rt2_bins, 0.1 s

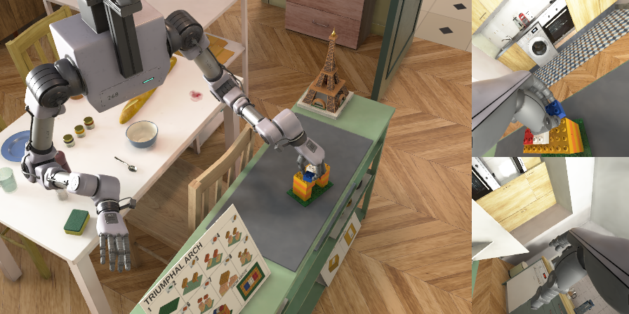R 454 -291 1103, 54 -45 -71, 79 -1 61, 96, tips 15 -12 123, 26 105 124, 5 106 125, -16 106 122, -40 102 103. L 445 436 957, 0 1 -100, -91 -42 0, 25, tips 15 -25 124, 22 -65 125, 5 -65 125, -12 -41 57, -27 -39 52. Base. Camera 1311 -482 2356, -57 40 -72, 59 80 -3

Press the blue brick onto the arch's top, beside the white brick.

0 128 128 128 128 128 128 0 128 128 128 128 128 128 128 128 128 128 128 128 128 128 128 121 132 129 128 128 115 227 128 128 128 128 128 128 128 128 128 128 128 128 128 128 128 128 128 128
